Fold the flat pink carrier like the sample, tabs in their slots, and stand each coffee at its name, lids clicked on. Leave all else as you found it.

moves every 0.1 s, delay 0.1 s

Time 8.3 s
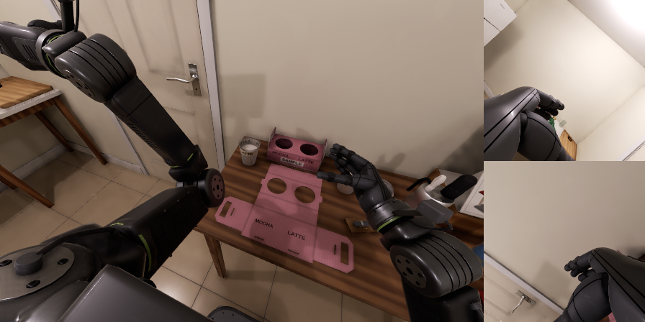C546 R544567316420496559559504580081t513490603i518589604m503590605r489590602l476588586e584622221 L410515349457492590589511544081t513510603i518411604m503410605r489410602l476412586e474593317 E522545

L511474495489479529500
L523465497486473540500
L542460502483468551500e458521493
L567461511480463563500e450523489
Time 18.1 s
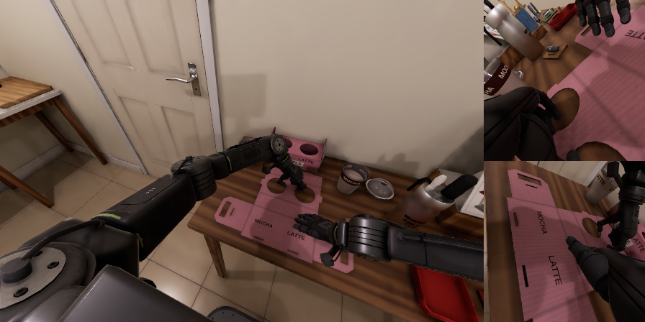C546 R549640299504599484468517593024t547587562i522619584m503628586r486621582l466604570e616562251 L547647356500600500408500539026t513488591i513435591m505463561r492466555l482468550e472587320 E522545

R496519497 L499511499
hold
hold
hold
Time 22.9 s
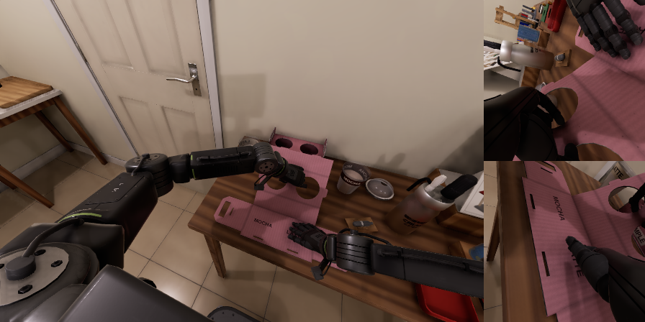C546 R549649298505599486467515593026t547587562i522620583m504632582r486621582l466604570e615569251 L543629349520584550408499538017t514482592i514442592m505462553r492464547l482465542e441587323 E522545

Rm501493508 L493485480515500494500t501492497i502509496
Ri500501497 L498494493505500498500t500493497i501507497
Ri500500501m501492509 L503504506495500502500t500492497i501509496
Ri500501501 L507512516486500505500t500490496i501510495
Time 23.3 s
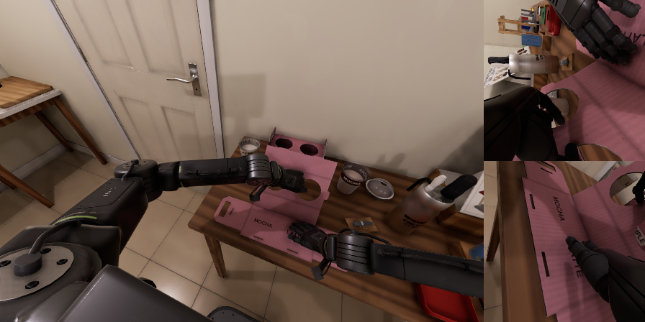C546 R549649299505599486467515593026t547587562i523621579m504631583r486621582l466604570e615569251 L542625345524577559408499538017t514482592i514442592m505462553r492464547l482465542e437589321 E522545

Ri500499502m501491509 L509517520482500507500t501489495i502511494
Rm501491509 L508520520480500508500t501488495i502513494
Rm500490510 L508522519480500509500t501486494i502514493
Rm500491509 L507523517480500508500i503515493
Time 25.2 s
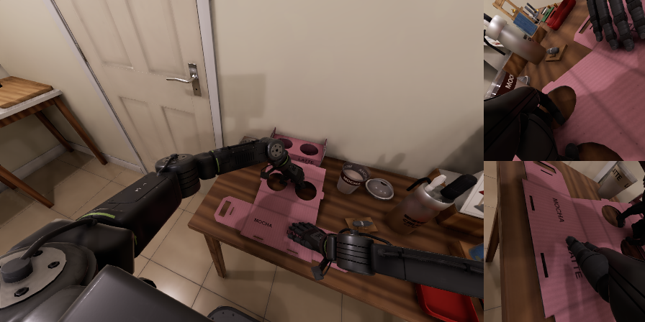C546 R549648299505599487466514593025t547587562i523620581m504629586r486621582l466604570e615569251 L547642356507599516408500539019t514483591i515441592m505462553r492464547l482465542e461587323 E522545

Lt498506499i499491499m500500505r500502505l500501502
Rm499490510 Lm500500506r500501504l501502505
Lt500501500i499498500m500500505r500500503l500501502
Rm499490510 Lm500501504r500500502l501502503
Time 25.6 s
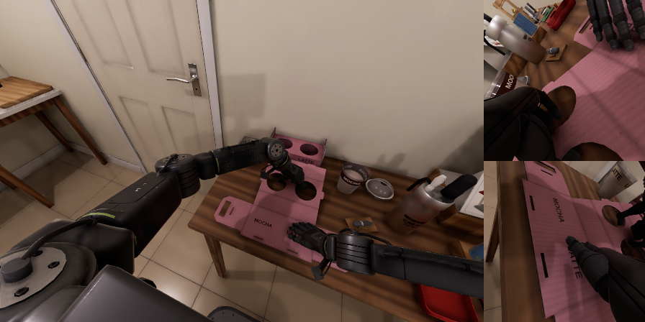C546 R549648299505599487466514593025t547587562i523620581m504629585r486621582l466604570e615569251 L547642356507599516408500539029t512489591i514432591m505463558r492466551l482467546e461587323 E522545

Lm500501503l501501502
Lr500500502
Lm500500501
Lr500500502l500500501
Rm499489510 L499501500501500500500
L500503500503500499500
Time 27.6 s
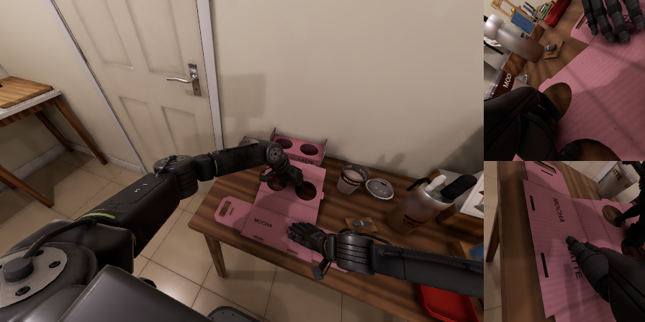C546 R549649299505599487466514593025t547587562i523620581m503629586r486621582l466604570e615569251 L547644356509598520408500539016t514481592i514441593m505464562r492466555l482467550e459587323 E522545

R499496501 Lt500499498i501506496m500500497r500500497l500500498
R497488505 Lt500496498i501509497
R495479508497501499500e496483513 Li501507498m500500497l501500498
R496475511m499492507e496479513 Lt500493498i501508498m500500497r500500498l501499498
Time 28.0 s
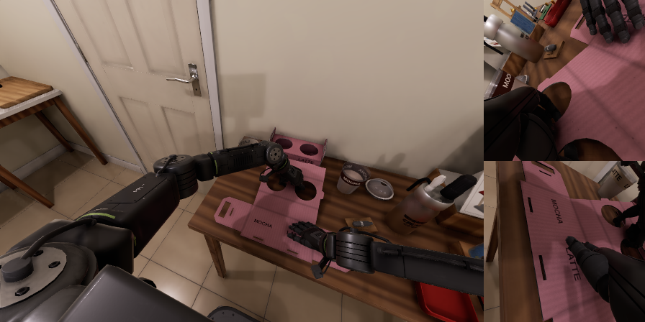C546 R548646300506599486466515593021t547587562i523620581m503622592r486621582l466604570e614567252 L547645356508598520408500539014t514481590i515445590m505464559r492466553l482467548e459587323 E522545

R503480518m500504497 Lr500500498
R511490525m501508493 Lt501496499i501504499m500500497r500500498l500500498
R517498531 Lt501497500i501504500r500500498l500500498
R518502531m501506494 Lt500497500i500503500m500500498r500500498
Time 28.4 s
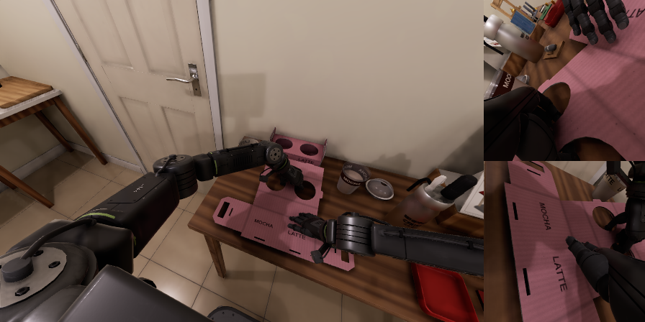C546 R550641306506599484467517593022t547587562i523620581m503624591r486621582l466604570e613562255 L547645356509598520408500539006t514476589i516450589m505464555r492466551l482466546e459587323 E522545

R513510522 Lt500496499i500502500m500499498r500500498l500500498
R507517511 L499499499501500500500t500497499i499500500r500499498l500499498
R504522500m500501499 L499499499506500498500t500498500i499498501l500499499
R503521493m500501499 L499500498511500496500t500500501i499497501m500500501r500499500l500499500
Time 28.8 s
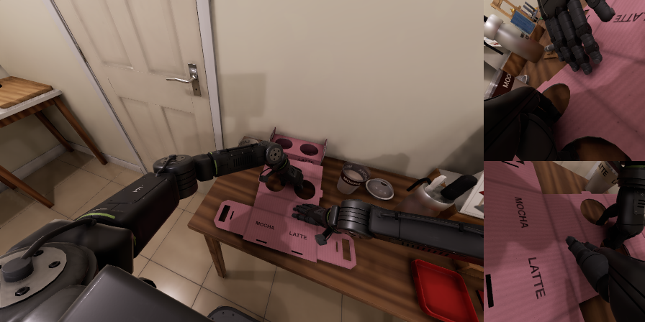C546 R554644313506598484467517593025t547587562i523620581m504629585r486621582l466604570e612564256 L547645356509598520408500539004t514473589i516452590m505462553r492465548l482466544e459588323 E522545

R503518491m499500500 L498500497515500494500t500499500m500501502r500500501l500500502
R502516491m499498503r500499501 L498500496517500493500m500501503r500500502
Rm499495506r500499502e498504502 L498497495517500493500t501500499m500501503r500500502l500501502
Rr499498503 L498494493517500493500i500499501m500500503r500500503l501501502
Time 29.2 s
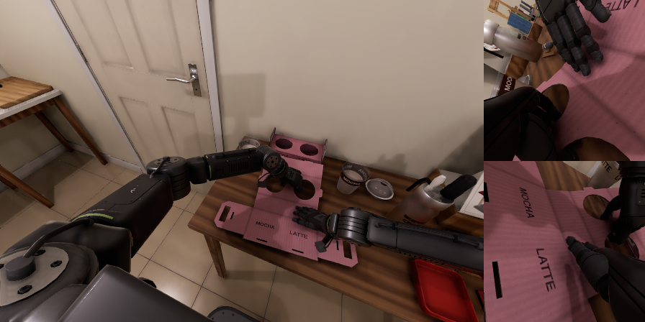C546 R555649312505599487467514593028t547587562i523620581m504636576r486625577l466604570e613567254 L546645357515592536408500539005t514474591i515449591m505463556r492465550l482466545e452589322 E522545

Rm499493509 L498491492518500493500m500500503
Ri500499501m499491512r499496506 L498489491519500492500r500501502l500501502
Rm498489514r499495507 L498489489521500491500t501499500i500499500m500500504r500501504l500501503
Ri499499502m498488515 L497489488521500491500t501498499m500501503r500501503
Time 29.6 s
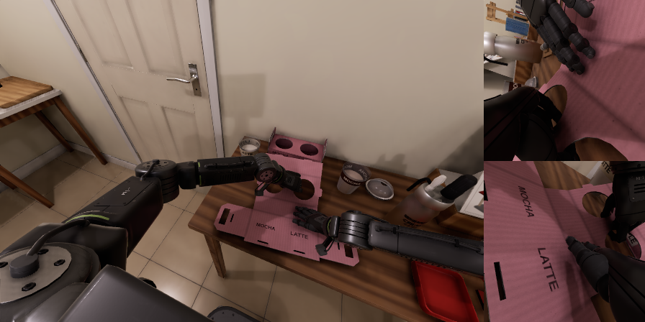C546 R555649312505599488466513593028t547587562i523620581m505636576r486626576l466604570e614567254 L546642356522581554408499539007t514476591i515448592m505464559r492466552l482467547e445592321 E522545

Ri499500501m497487516r499492509 L498492490516500493500m500500502
Ri499500501m497486516r498492509 Lt501497499m500500501l500500501
Ri499500500m497486515 Lt501496498m500499501
Ri500500499m497486515 Lt500496498
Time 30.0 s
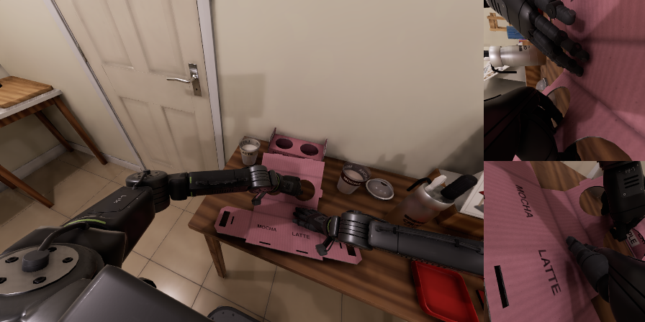C546 R555649312505599488466513593027t547587562i522620582m505633580r485623581l466604570e614567254 L545640354528569566408500539008t515476591i515447592m505464562r492466555l482468550e441596318 E522545

Rm497485515r499494506 Lt499496498
R500500499500500500500i500501499m497485515 L500499499500500500500
Rm497485515 Lt498496498
Ri501502497m497485515
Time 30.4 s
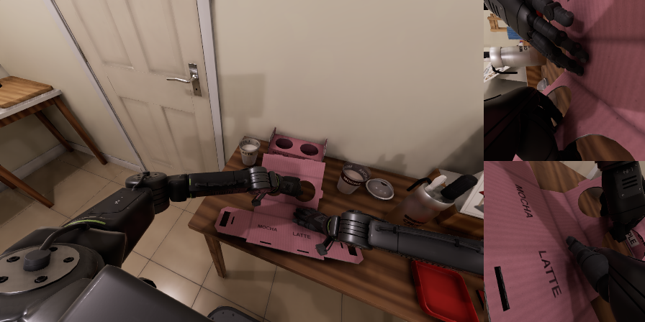C546 R555648312505599490466511593024t547587562i522619583m504629584r485619584l466604570e614567253 L545640353529569566408501539006t516474591i515447592m505463562r492466555l482468550e441596317 E522545

Ri501502497m497486513 L500499499i499500500
Rm497488511
R501505497495501499500i500501498 L500498499
R502510495491502498500i500502497m498489510r501500500 L500497499t498499499
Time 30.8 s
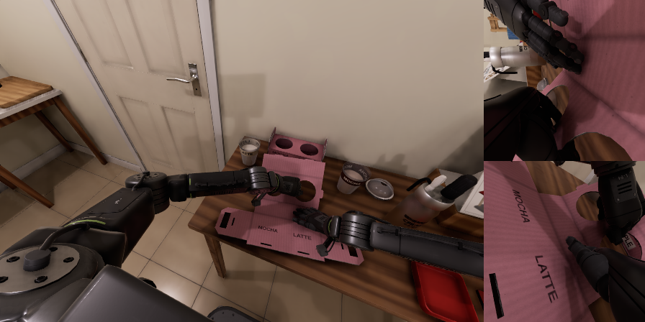C546 R555648312504600491465510593024t547587562i523619583m503628587r484617586l466604570e614567253 L545640353529569566408501539005t515473590i515447592m505463562r492466555l482468550e441596317 E522545

R502514493489503497500 L500495498502499500500
R502514493489503497500m498489511r501501499 L499493495509499497500t498500500i500501500
Rr501501499 L497492491516499494500
Ri500501498 L496493488520500492500
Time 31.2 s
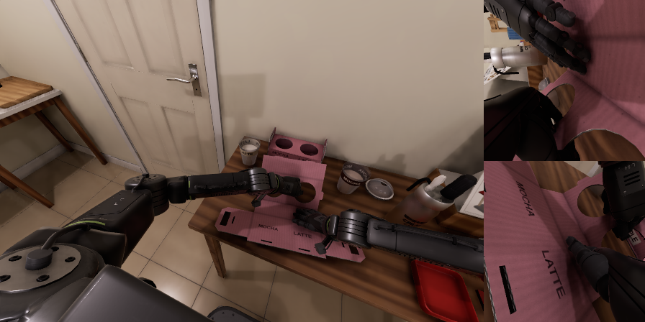C546 R555649312505599486467514593026t547587562i522620582m504632582r485621582l466604570e613567255 L545639353530563572408500539006t515473590i515447592m505463562r492466555l482468550e440600315 E522545

Rm498486515r501500500 L496494490518500493500
Rm498485515 L498498496506500498500t499500499i500501499
Ri500497502m498484516 L501501503493499503500
Ri500500499 L503504508483499508500
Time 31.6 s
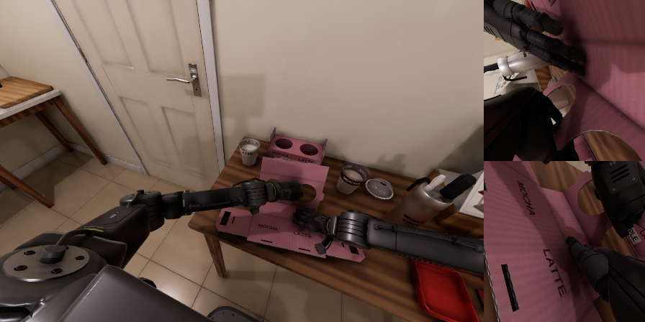C546 R555649312505599487467514593027t547587562i522621582m504632581r485622581l466604570e613567255 L545637351533552579408500539006t514473590i515447592m505463562r492466555l482468550e437605310 E522545

Ri500500498m497483517r500499502 L504506510478500509500
Ri500501497m497482517 L504507510477500510500i500501499
Ri500500497m497481518 L503507510476500510500t499500500
L503508510476500510500
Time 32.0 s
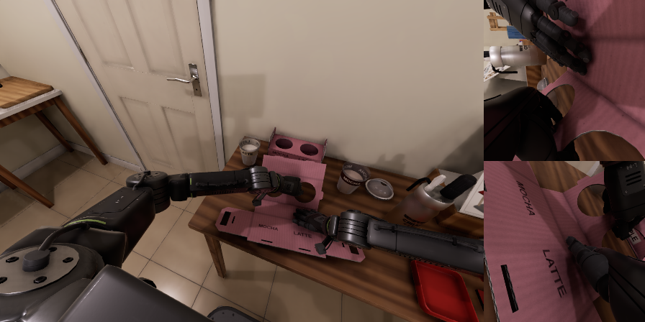C546 R555649312505599487467514593026t547587562i522620582m504632582r485622582l466604570e613567255 L546640354527572564408500538006t514474590i515447591m505463562r492466555l482468550e442596318 E522545

Ri500498499m498480518 L504508510476500510500t499500500m500500501
Rm498479519 L504509509477500510500t500499500
Ri500500501m498478519r501500500 L503508506480500508500
Ri500501501m498477520r501499500 L502505503487500505500t499499499m500500502
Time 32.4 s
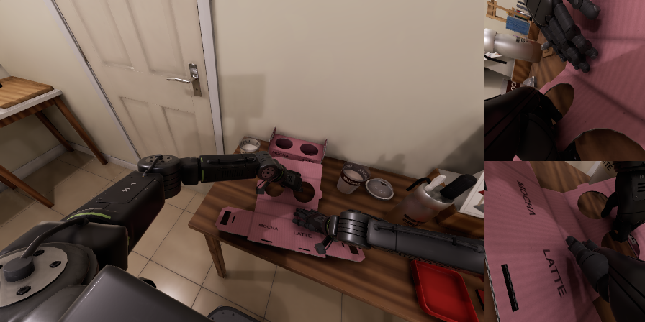C546 R555649312505599487468514594026t547587562i522619580m504632582r485622582l466604570e613567255 L547645357516590540408500539007t515475591i515447591m505464561r492466555l482468550e452587324 E522545

Rm498476520r501500500 L501502501493500503500
Ri500499502r501499501
Ri500500501m498476520r501500499 Lt498498499i500500501
Lt498498498
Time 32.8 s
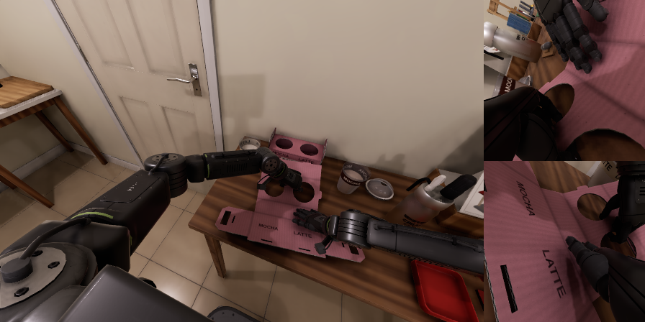C546 R555649312505599487468514594026t547587562i522620582m504631583r485621583l466604570e614567255 L547645357515593535408500539007t515475591i515447592m505464561r492466555l482468550e454587324 E522545

Rm498476520r501501498 L500500500500500500500m499500503
Rm498475520r501501498 Lt498497498
Rr501501497
Rm498475521r500501497 Lm500499503
Rr500501496
R500504499m498474521r500502495 Lt497503499i499494499
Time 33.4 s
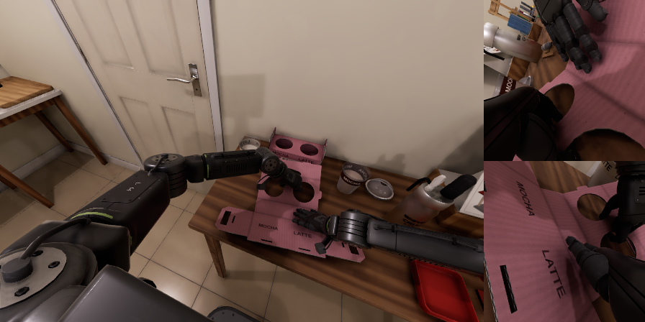C546 R555649312505599487467514594026t547587562i522620582m504631583r485621583l466604570e613567255 L547645357515592535408501539006t515475591i515447592m505464562r492466555l482468550e454587324 E522545

R498495505m498473522r500502495 Lt496509500i498489499
R497485509m498472522r500501499 Lt496518500i498484499
R497478509r500501500 Lt495522503i498484504
R501472500m498480513r500500501 Lt496519503
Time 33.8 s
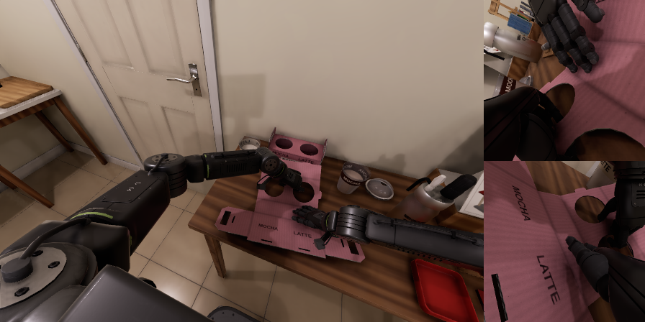C546 R554646314505599484468516593020t547587562i522620582m503620595r485623579l466604570e612563258 L547645357515592535408501539025t512486591i513435592m505463564r492466555l482468550e453587324 E522545

R507466485m499490506r500498503e510473490 Lt500509503m500500499
R512464483500503501500m501508495 Lt502500502
R514466494505507503500m502521485r500499502 Lt503496501m500500498
R513470509510511505500m502521484
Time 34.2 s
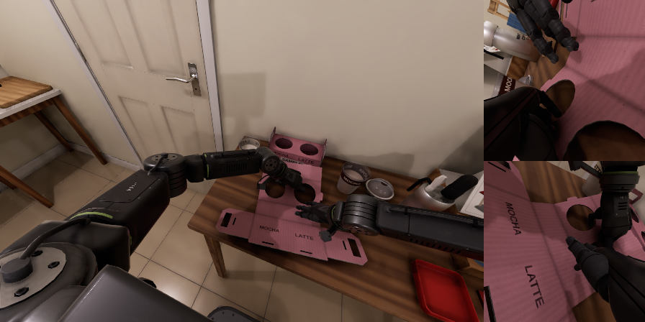C546 R556635311505598482469518593015t547587562i522620582m502610602r485622582l466604570e616556252 L546645356515593535408500539041t511498595i512426595m505463563r492466555l482468550e453587324 E522545

R512473519513513506500m501513489 Lt501498500
R511474521514514507500m500506493
R510474522514514507500
R511474521514514507500m500502498 L499493496
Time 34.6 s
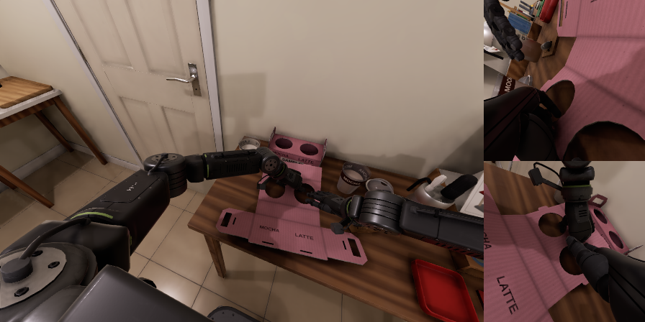C546 R560626317497600496483503598024t547587562i522620582m503627587r485622582l466604570e619557246 L546645356515593535408500539038t512495595i512426596m505463562r492466555l482468550e453587323 E522545

R511474522514514507500 L497481492
R509478518512512506500 L487473488498498502500
R505486511 L471472485495496504500
L455477484492494507500
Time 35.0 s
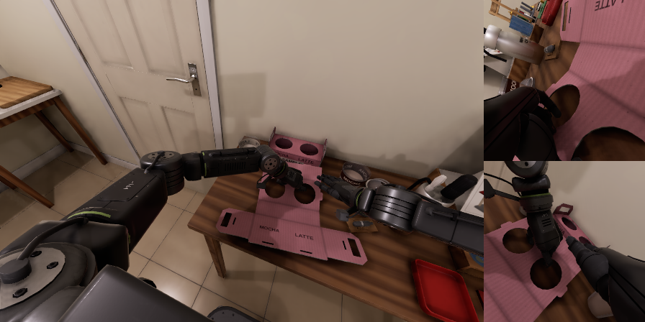C546 R563619324490599511497489599025t547587562i522620582m503629586r485622582l466604570e620558244 L545641354514593535408500538038t512495595i512426596m505463562r492466555l482468550e450585324 E522545

L444482483490493508500
L439486484489492509500e454483497
L437488483488492510500e453482494
L437489484488492510500
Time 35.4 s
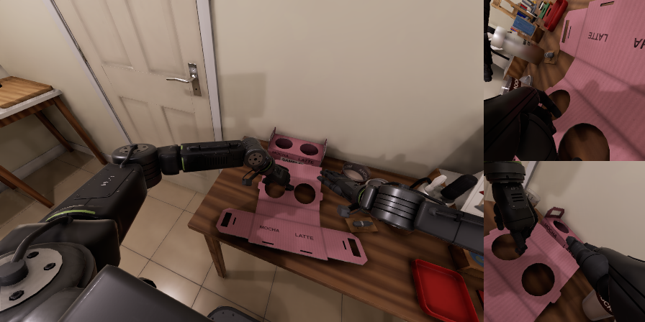C546 R564617325489598514500486599025t547587562i522620582m503629586r485622582l466604570e620558243 L526634349503597525405495530038t512495595i512426596m505463562r492466555l482468550e432578324 E522545

L437489483488492510500
L437490482488492510500
L438493480488492510500
L444502474490493509500
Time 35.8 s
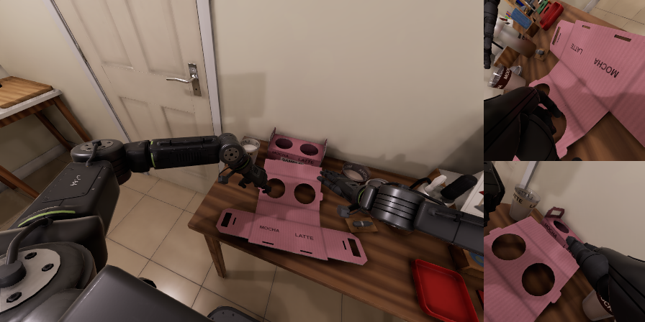C546 R564617325489598514500486599025t547587562i522620582m503629586r485622582l466604570e620558243 L505631343490599512403488523038t512495595i512426596m505463562r492466555l482468550e417573320 E522545

L455516465493495506500
L470521464
L484516475
hold
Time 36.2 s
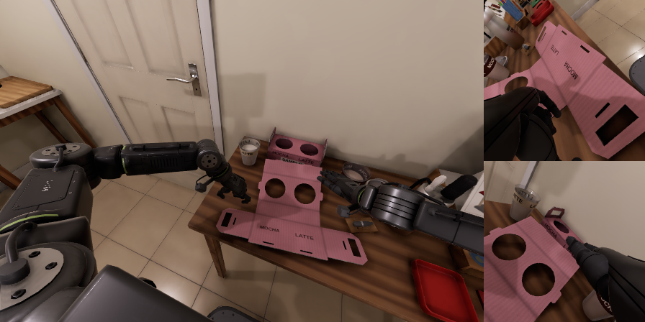C546 R564617326489598514500486599025t547587562i522620582m503629586r485622582l466604570e620558243 L491634334483599504403483518038t512495595i512426596m505463562r492466555l482468550e408572315 E522545

L498502496499500501500
hold
hold
L500499499
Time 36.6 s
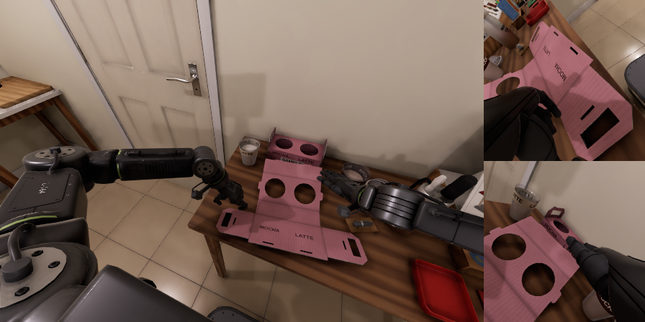C546 R564617326489598514500486599025t547587562i522620582m503629586r485622582l466604570e620558243 L490636331482598503403482518038t512495595i512426596m505463562r492466555l482468550e407572313 E522545

hold
hold
R500500498
hold
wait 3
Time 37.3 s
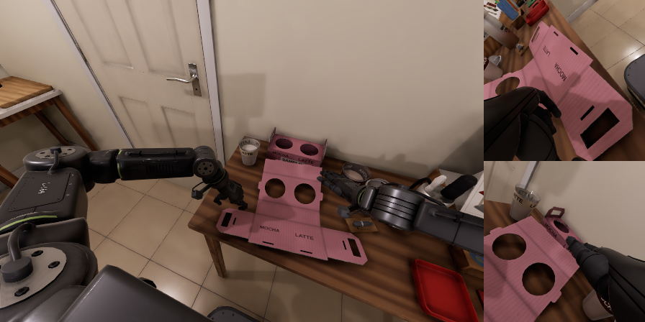C546 R564617325489598514500486599025t547587562i522620582m503629586r485622582l466604570e620559243 L490636331482598503403482518038t512495595i512426596m505463562r492466555l482468550e407572313 E522545

Rt508493504i499496504m500498502
Rt519472518i498487513m500490509r501495505l501499501
Rt512447533i496479518m500477516r502488512l503494507
Rt484427539i496473518m500470515r503477517l506492509
Rt451425527i497480511m500474510r503479513l508487512
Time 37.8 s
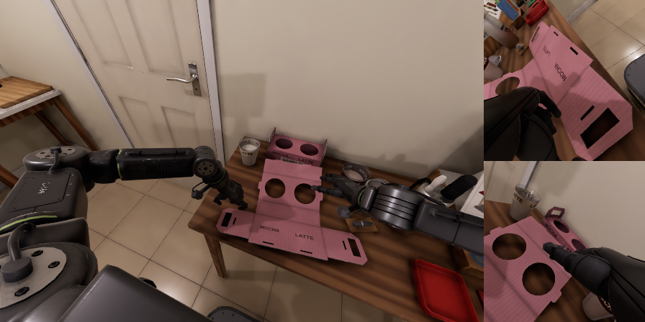C546 R564617325489598514500486599050t561542592i519601599m503608601r487611593l469600576e620559243 L490636331482598503403482518038t512495595i512426596m505463562r492466555l482468550e407572313 E522545

Rt456449512m500484505r502484508l507491508
Rt470472500i500496502m500491502r502489504l504494505
Rt488489498l502496503
Rt498493498i500495502m500496501l500499501
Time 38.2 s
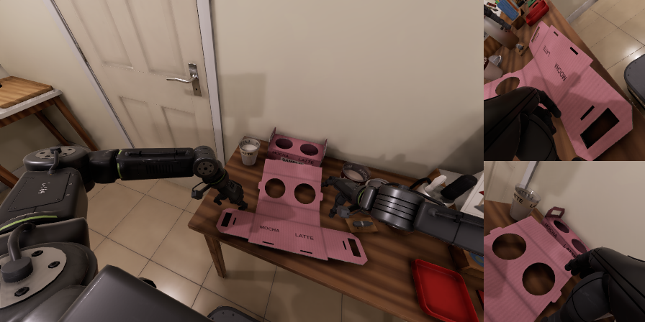C546 R564617325489598514500486599081t516491604i518590604m504591605r490592602l475590584e620559243 L490636331482598503403482518038t512495595i512426596m505463562r492466555l482468550e407572313 E522545

Rt497488495i500496501m500493501r499493502l500497502
Rt500489496i501493502m499493501r498493502l499495503
Rt499492496i503493502m498493501r497493502l498494503
Rt500494497i503493501m499493500r497493501l498494503
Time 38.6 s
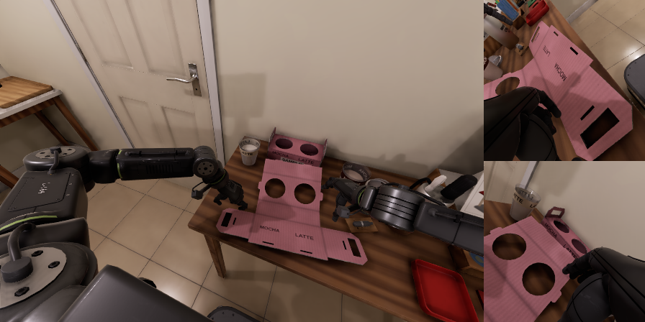C546 R564617325489598514500486599081t515483601i519580607m503583606r488585604l475585587e620559243 L490636331482598503403482518038t512495595i512426596m505463562r492466555l482468550e407572313 E522545

Ri502493501m500493500r497493501l498494503
Rt500496498i501493501m500493500r499493501l499494502
Ri500493501m500493500r500493501l499494502
Ri499493500m500493499r501493500l499494502
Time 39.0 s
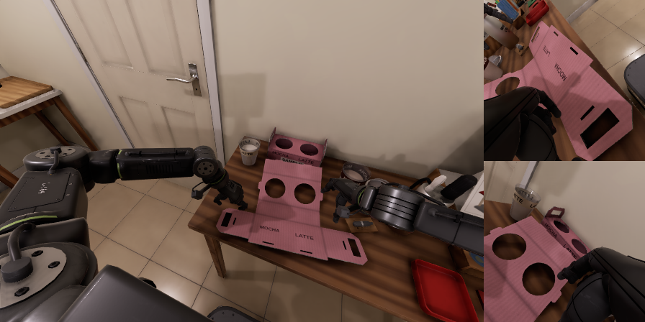C546 R564617325489598514500486599081t515478598i521569609m502575607r486576605l473577591e620559243 L490636331482598503403482518038t512495595i512426596m505463562r492466555l482468550e407572313 E522545

Rt499497498i499493500m500493499r501493500l499494502
Ri499493500m500493499r501493500l499494502
Ri499493500m501493499r501493500l499494501
Ri499493500m501494499r501493499l500494501
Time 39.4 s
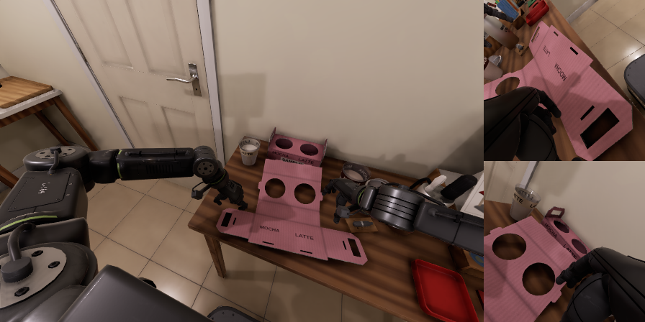C546 R564617325489598514500486599076t514475597i519561609m503566605r487568605l471570593e620559243 L490636331482598503403482518038t512495595i512426596m505463562r492466555l482468550e407572313 E522545

Ri499493499m501494498r501493499l500494501
Ri500494499m500494498r501493499l500494501
Ri500495499m500494498r501493499l500494500 Lt503499501i501498501
Ri500494499m500494498r501494499l501494500 Lt519489503i501489502m500499512r499499503l500500501
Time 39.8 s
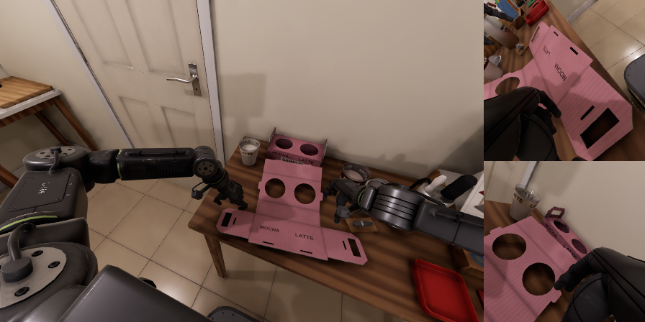C546 R564617325489598514500486599069t514475596i519553608m503560603r488560604l471564594e620559243 L490636331482598503403482518038t512495595i512426596m505463562r492466555l482468550e407572313 E522545

Ri499495499m500494498r501494498l502494500 Lt539470498i503473499m498479536r498495526l500501509
Rm500494497r501494498l502495500 Lt545451485i507461489m498436539r495463545l494484533
Rm500494497r500494498l502495500 Lt528439471i509466484m499411511r492426532l486449533
Rm500494497r500494498l502495499 Lt498442467i507480487m501427488r494418502l483431512
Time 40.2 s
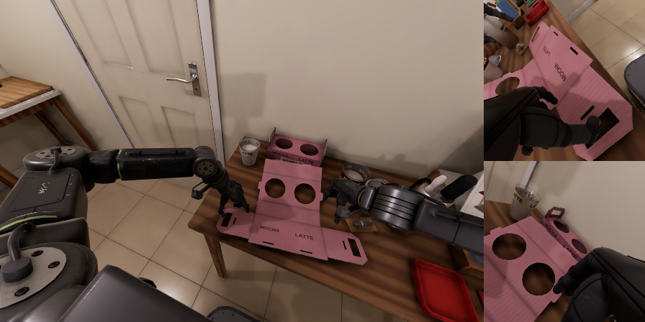C546 R564617325489598514500486599062t514475597i518548607m503551600r489552601l473556594e620559243 L490636331482598503403482518041t562452585i518388589m502408606r485436600l478454582e407572313 E522545

Rm500495497r500494498l503495499 Lt488462476i504492493m501464480l488447494
Rm501495497r501494497l503495499 Lt485481489r502481488
Rm501495497r501494497l503495499 Lt492493495m500497497r501494495l501493494
R497498508501501500500m501495497r501494497l502495499 L501502494500498500500t495497500r500497497l500495495
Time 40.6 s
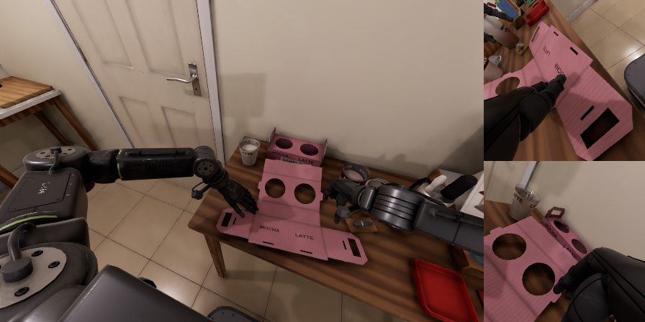C546 R564617325489598514500486599059t514475597i518548607m504546597r489545599l476551593e620559243 L490636331482598503403482518025t550414562i522380582m504372587r485382585l466401576e407572313 E522545

R491495527503503500500m500495496r501495497l502495499e489499524 L504508484500494500500t498499500r500497497
R486492545505505500500m500495496r501495497l501497499e480500539 L507514475500490500500
R482490556506506500500m500495496r501495497l501498499 L508518469500488500500l500499499e501508498
R481489559507507500500m500496497r501495496 L507519472500489499500
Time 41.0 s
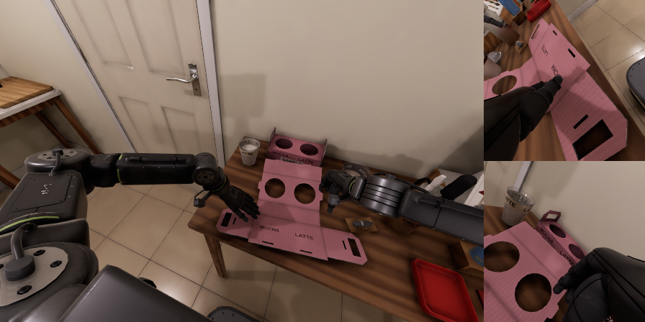C546 R561615337490598518504482598056t514475596i518548607m504539592r491538595l478545591e615558253 L492640325482598502402482510024t547413562i522380582m504371586r485379582l466397572e407574313 E522545

R480488560508508500500m500496497r500495497l501499499 L505519479500492499500
R481489559508508499500m500496498r500497497 L503519487l500499499
R481489560508508499500m500496498r500498498l500499499 L501517494500498500500
R484490551506506499500m500496498r500499498l500499499 L499514498
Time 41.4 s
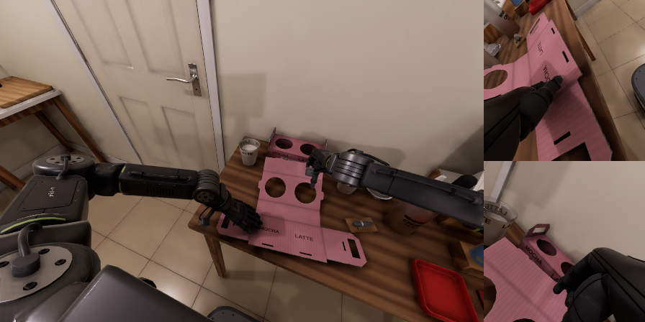C546 R555612358492596526512475596053t514475596i518548607m504534589r491533591l479544590e604560267 L493646319482598500402482502025t547413562i522380582m504371586r485379582l466396571e407577312 E522545

R489493533505504500500m500497498r500499498l500498499 L498513499
Rl501498499 L497510499
Rl501498499
Rl501499499 Lm499504505
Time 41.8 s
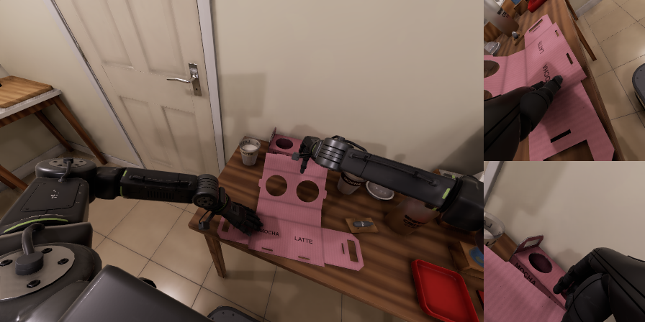C546 R552611367493595530516471595052t514475596i518548607m504531587r491532589l479542589e599562273 L493649319484599500401484502027t547413562i522379581m504367581r485378581l466396571e407578311 E522545

L500504499
R501499500500500500500 Lm500505506
Rl500500499 Lm500506507
R501499499
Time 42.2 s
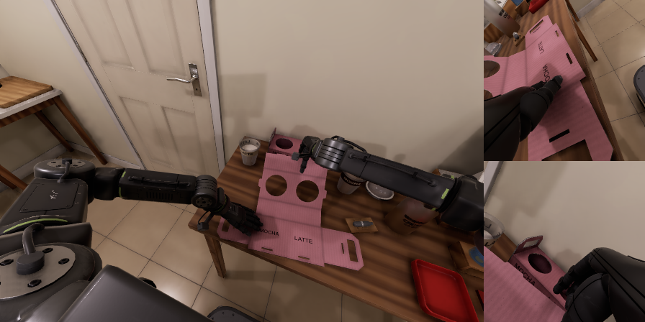C546 R552611367493595530516471594052t514475596i518548607m504531587r491532589l480541588e599562273 L492650319485599500401485502027t547413562i522379581m504367581r485378581l466396571e407578311 E522545

hold
Lm499506507
Lm499507508r500501502
R502500499
Lm499507509
Lm500508509r500501501
